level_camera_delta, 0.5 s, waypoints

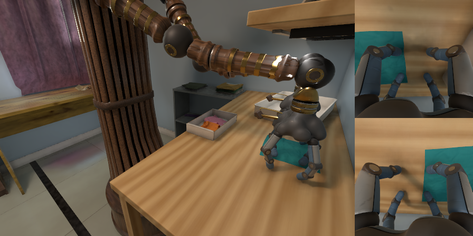R 344 357 430, -3 100 -2, 99 3 13, 94, tips 0 -57 179, 57 0 179, 0 57 179, -56 0 179. L 479 357 616, 2 100 3, -13 -2 99, 94, tips 0 57 179, 57 0 179, 0 -57 179, -56 0 179. Base. Camera 1178, -1 40 92, 100 4 0

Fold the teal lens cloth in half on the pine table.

R500504500t500500500i500500500m500500500r500500499 L501504500500500500499t500500500m500500500r500500500 B500500500
